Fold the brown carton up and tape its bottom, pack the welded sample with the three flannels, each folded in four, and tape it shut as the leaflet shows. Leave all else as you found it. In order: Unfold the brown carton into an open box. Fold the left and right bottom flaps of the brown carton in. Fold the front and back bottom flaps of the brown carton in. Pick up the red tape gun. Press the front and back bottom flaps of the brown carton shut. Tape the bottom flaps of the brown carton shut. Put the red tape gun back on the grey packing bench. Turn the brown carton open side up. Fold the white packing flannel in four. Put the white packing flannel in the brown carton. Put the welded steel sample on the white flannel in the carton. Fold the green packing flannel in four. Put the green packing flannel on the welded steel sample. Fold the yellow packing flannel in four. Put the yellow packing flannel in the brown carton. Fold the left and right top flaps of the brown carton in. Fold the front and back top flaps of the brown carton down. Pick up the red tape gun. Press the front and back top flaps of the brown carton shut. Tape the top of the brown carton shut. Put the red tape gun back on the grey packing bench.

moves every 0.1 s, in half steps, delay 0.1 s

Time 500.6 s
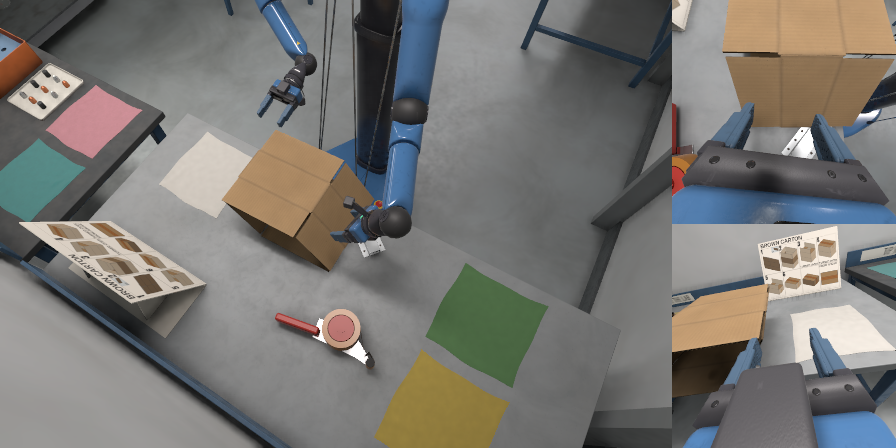C565 R429774471449518416414499551070e422719575 L491772374448578534564510576080e535724433

L530490505475524494500
L530490505475524494500
L530490505478524494500
L528492508478526494500
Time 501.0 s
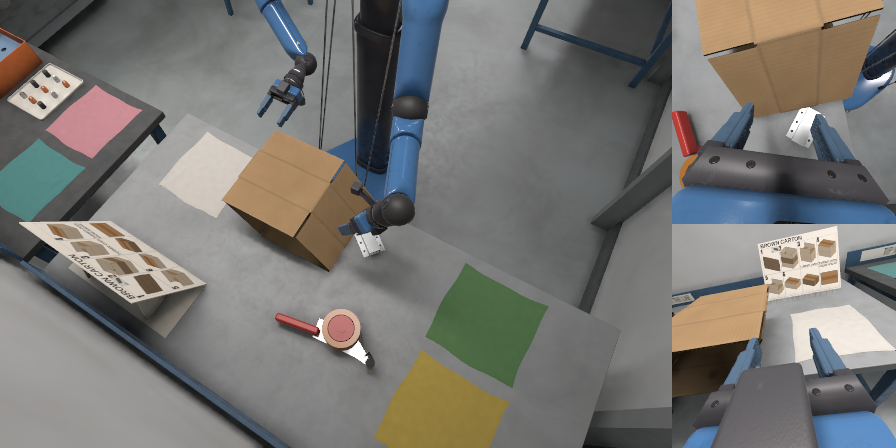C565 R429774471449518416414499551070e422719575 L498769375457586527577519560080e536727438

L525492509478526494500
L523490512478524494500
L520490517477524495497
L518492520477524495500
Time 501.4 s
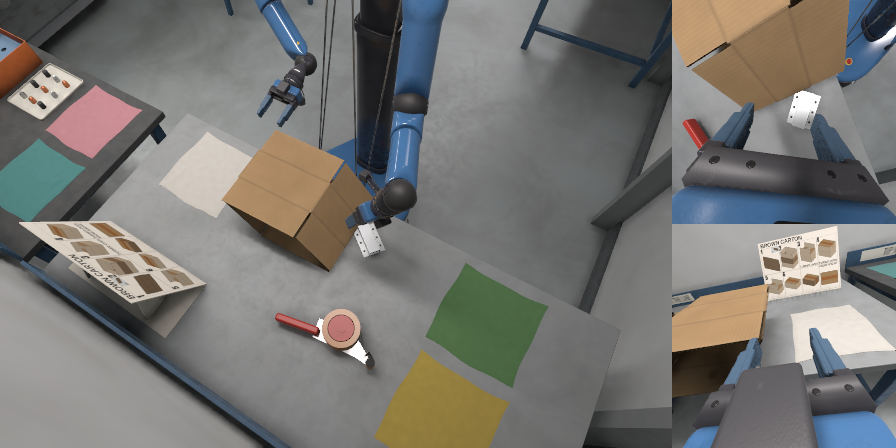C565 R429774471449518416414499551070e422719575 L504767377466592519588524540080e537729443

L517492522478524494500
L515492526478524494500
L513494529478524494500
L510494530478524494500
